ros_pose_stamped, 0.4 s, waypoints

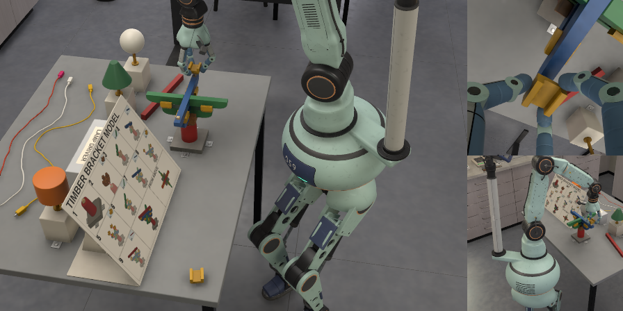R 199 -319 206, 1 -2 -100, 71 -70 2, 35, tips 0 -24 146, 22 12 146, -24 13 146. Base. Camera 955 967 1225, -42 -60 -68, -82 58 -1
pose: {position: {x: 0.1992, y: -0.3191, z: 0.2063}, orientation: {x: 0.922, y: 0.387, z: 0.003, w: 0.011}}
gripper: {position: 0.0345}
thumb: {thumb_x: 0.0000, thumb_y: -0.0241, thumb_z: 0.1458}
index: {index_x: 0.0215, index_y: 0.0123, index_z: 0.1459}
middle: {middle_x: -0.0237, middle_y: 0.0128, middle_z: 0.1462}
base: {forward: 0.0000, left: 0.0000, turn_left: 0.000}

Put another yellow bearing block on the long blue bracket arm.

pose: {position: {x: 0.2009, y: -0.3191, z: 0.1990}, orientation: {x: 0.922, y: 0.387, z: 0.003, w: 0.011}}
gripper: {position: 0.0198}
thumb: {thumb_x: 0.0000, thumb_y: -0.0198, thumb_z: 0.1439}
index: {index_x: 0.0128, index_y: 0.0098, index_z: 0.1429}
middle: {middle_x: -0.0146, middle_y: 0.0098, middle_z: 0.1432}
